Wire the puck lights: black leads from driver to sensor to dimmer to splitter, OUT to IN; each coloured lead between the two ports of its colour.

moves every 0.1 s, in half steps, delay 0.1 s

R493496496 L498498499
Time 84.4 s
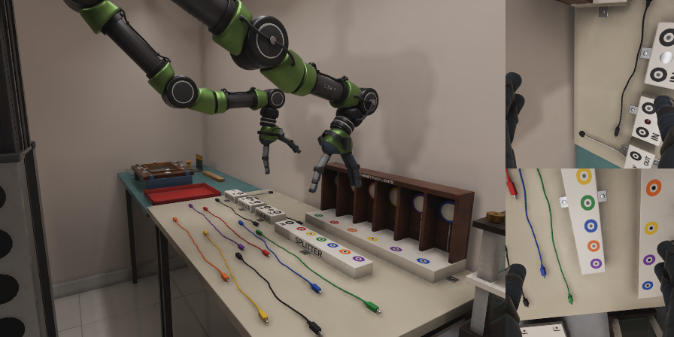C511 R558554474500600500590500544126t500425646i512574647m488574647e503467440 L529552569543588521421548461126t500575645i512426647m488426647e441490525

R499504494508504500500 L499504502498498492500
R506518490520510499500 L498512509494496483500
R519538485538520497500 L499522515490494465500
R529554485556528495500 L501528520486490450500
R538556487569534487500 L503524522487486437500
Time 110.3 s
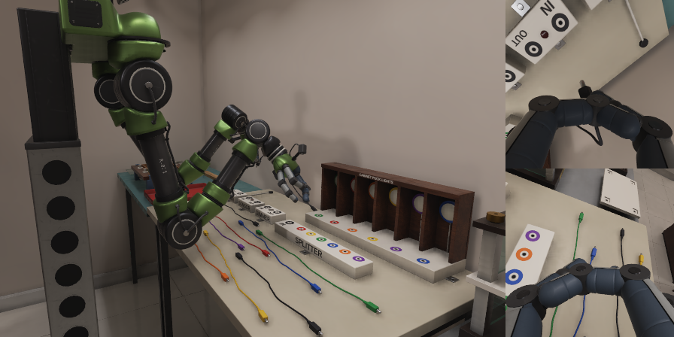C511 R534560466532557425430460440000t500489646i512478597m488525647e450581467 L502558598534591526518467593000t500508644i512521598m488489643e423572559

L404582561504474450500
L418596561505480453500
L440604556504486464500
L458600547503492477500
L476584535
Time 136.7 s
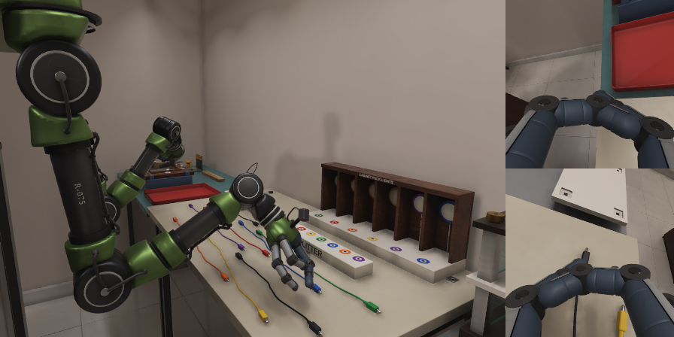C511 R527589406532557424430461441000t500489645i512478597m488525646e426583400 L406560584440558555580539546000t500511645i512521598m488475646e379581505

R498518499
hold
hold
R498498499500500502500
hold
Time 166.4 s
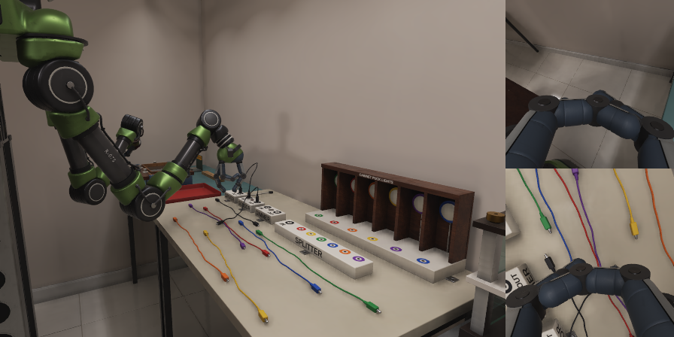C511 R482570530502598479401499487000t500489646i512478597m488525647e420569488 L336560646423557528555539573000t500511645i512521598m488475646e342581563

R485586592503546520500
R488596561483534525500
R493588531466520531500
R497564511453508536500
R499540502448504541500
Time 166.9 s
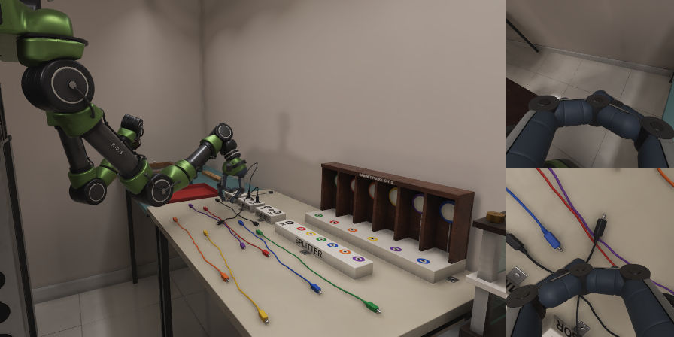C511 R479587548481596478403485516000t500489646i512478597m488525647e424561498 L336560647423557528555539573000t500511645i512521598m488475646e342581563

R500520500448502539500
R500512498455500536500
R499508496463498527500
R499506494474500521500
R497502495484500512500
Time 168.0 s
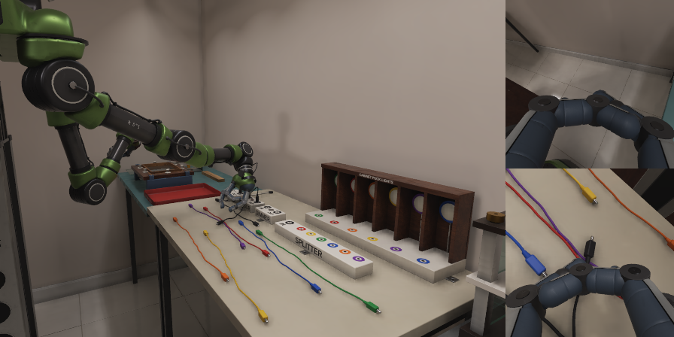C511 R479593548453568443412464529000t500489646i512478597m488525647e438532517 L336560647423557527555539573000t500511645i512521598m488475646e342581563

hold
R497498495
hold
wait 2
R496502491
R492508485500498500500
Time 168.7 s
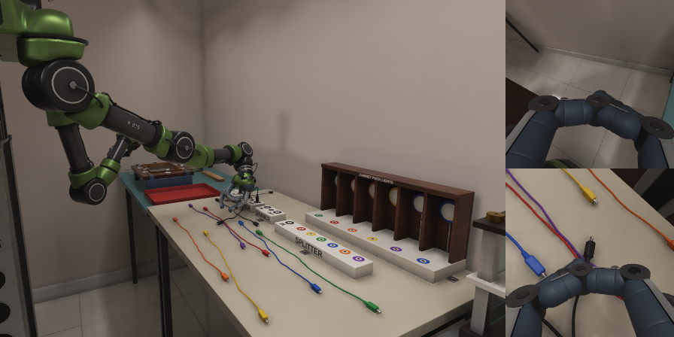C511 R479593548453568443412464529000t500489646i512478597m488525647e438533517 L336560646423557527555539574000t500511645i512521598m488475646e342581563

R488516476500496500500
R482522469
R480528468500494500500
R480530468
R486532475500496500500
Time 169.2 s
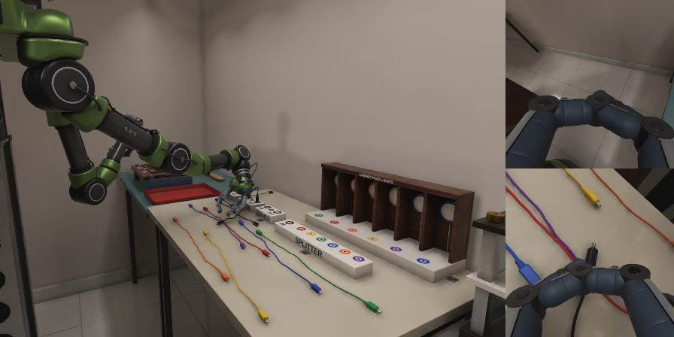C511 R476596544455568442411464527000t500489646i512478597m488525647e434542512 L336560646423557527555539574000t500511645i512521598m488475646e342581563

R489530480
R493524487
R496518493
R499510496
R497508497
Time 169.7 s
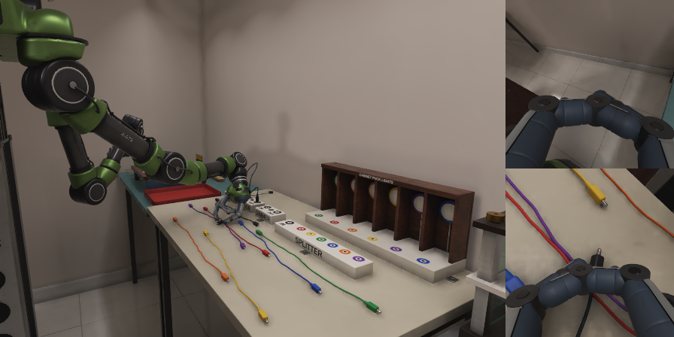C511 R474602541456568441410464525000t500489646i512478597m488525647e432548509 L336560646423557527555539574000t500511645i512521598m488475646e342581563

hold
hold
Rt500516492m500486500
Rt500530480m500477492
Rt500529479m500477491
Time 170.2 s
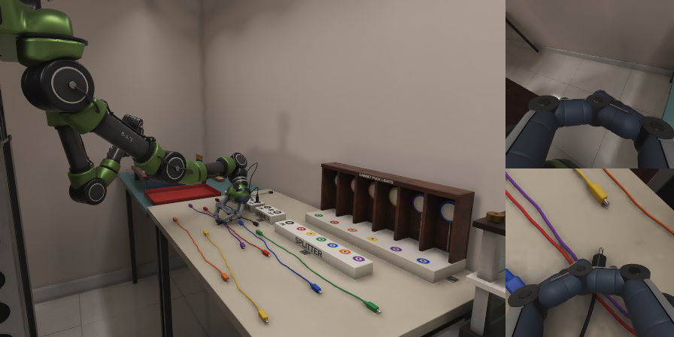C511 R474603540456568441410464526000t500497642i512478597m488520647e432547509 L336560646423557527555539573000t500511645i512521598m488475646e342581563

Rt500527477m500477491
Rt500525476
Rt500524475
Rt500522474
Rt500520473
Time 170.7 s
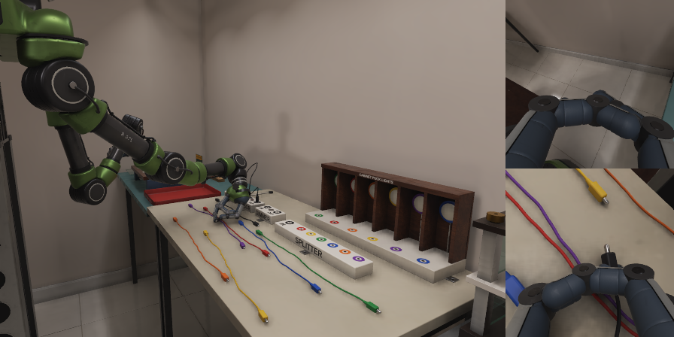C511 R474603540456568441410464525000t500513629i512481596m488528649e432548509 L336560646423557527555539574000t500511645i512521598m488475646e342581563

Rt500519473
hold
hold
hold
hold
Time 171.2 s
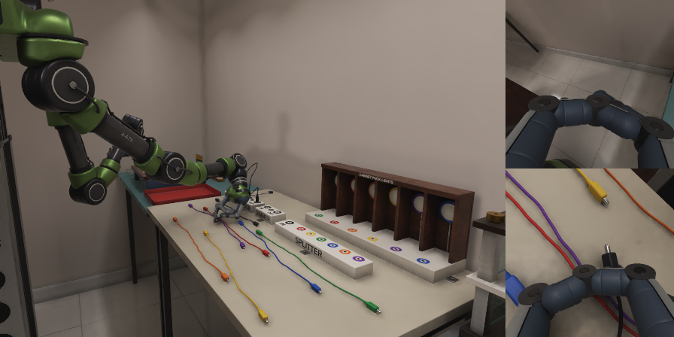C511 R474603540456568441410464525000t500515625i512481594m488528649e432548509 L336560647423557527555539573000t500511645i512521598m488475646e342581563

R499486496
R499476496
R499478496
hold
hold
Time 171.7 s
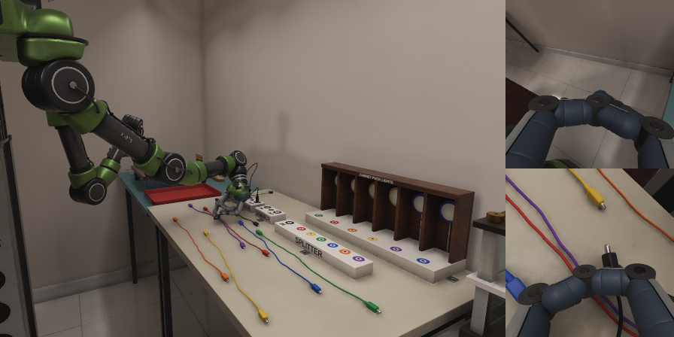C511 R474600540456568441410464525000t500515625i512481594m488528649e431548508 L336560646423557527555539574000t500511645i512521598m488475646e342581563

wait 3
R500498498
hold
hold
R500498498
hold
hold
Rt500484513m500496496
Rt500470518m500498496
Rt500470518m500500496
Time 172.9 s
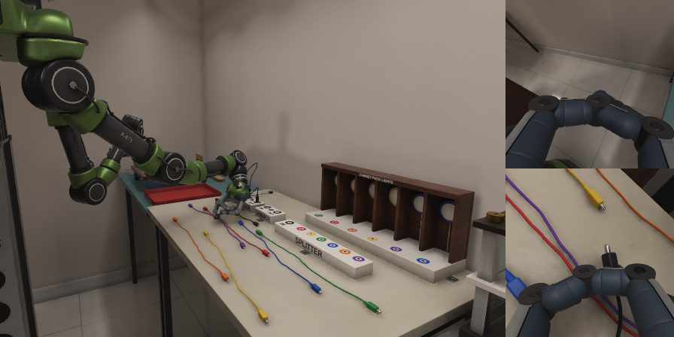C511 R474600541456568441410464525000t500513626i512481594m488528649e432548508 L336560647423557527555539573000t500511645i512521598m488475646e342581563

Rt500467513m500497496
Rt500474508m500499499
Rt500495504m500499501
Rt500510500
Rt500516498m500500502
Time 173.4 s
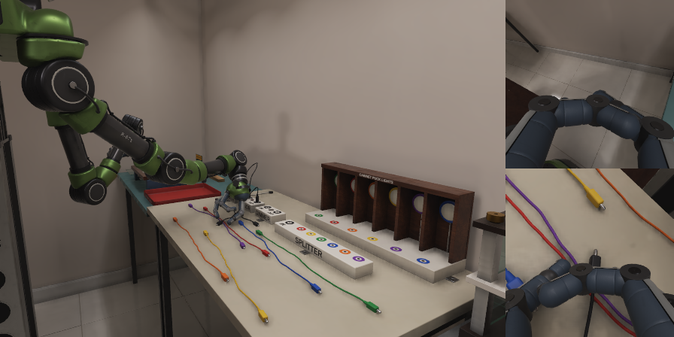C511 R474600541456568441410464525013t500471648i512478597m488525645e432548509 L336560647423557527555539573000t500511645i512521598m488475646e342581563

Rt500512498
hold
Rt500504499
hold
hold
R500490498
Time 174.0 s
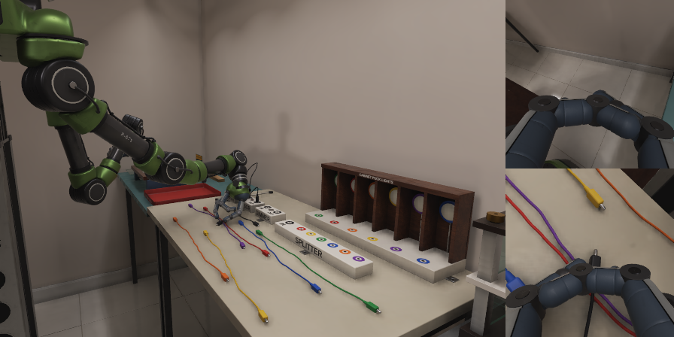C511 R474600541456568441410464525000t500489646i512478597m488525646e432548509 L336560647423557527555539573000t500511645i512521598m488475646e342581563

R500478500
R506466509
R513460519
R517466527
R517476529
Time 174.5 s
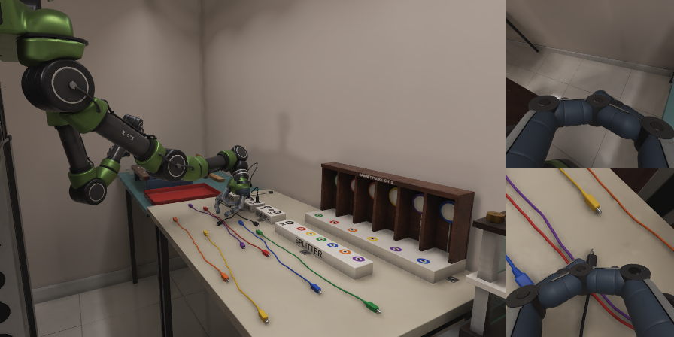C511 R476595543456568441410464525000t500489646i512478597m488525646e433546510 L336560646423557527555539574000t500511645i512521598m488475646e342581563

R516486525501500498500
R513492519
R507496511
hold
hold
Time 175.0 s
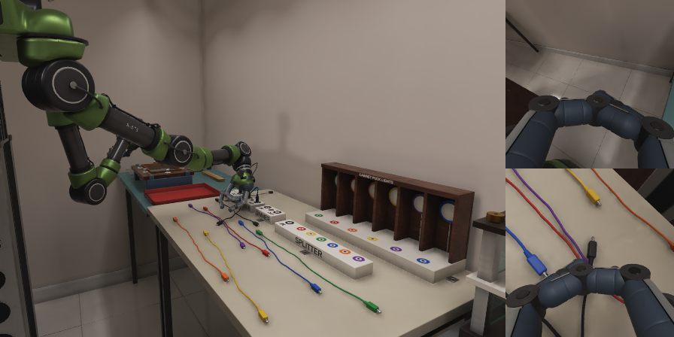C511 R479593548456568441410464525000t500489646i512478597m488525646e436536516 L336560647423557527555539573000t500511645i512521598m488475646e342581563

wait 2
R496504493500498500500
R490508486500494502500
R484516477500490502500
R479522472500488500500
R476528471500486500500
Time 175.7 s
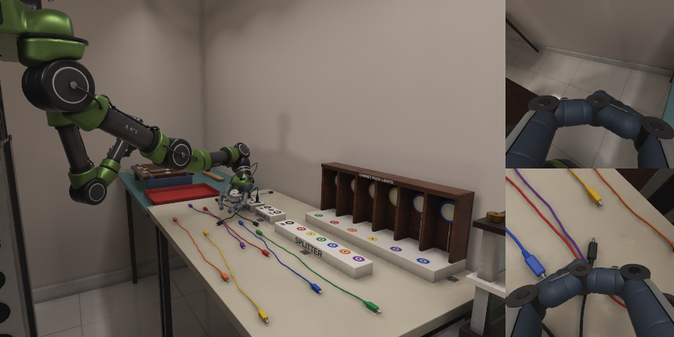C511 R478594547458568441410464523000t500489646i512478597m488525646e435539514 L336560647423557527555539573000t500511645i512521598m488475646e342581563

R478530470498484500500
R482532476
R487530481
R493524487
R496518493
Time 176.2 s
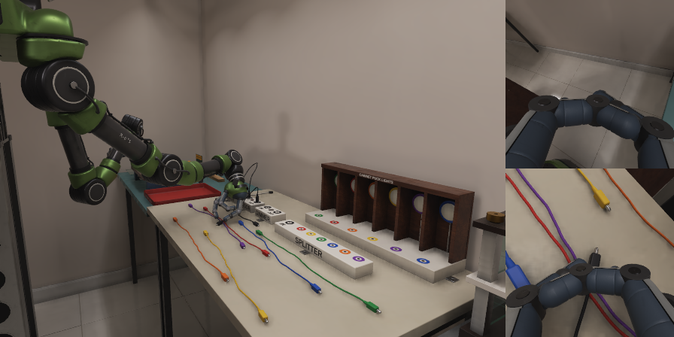C511 R474601541463568436408464515000t500489646i512478597m488525646e429550509 L336560646423557527555539574000t500511645i512521598m488475646e342581563

R499512494
hold
hold
hold
Rt500515492m500486500
Rt500529480m500477492
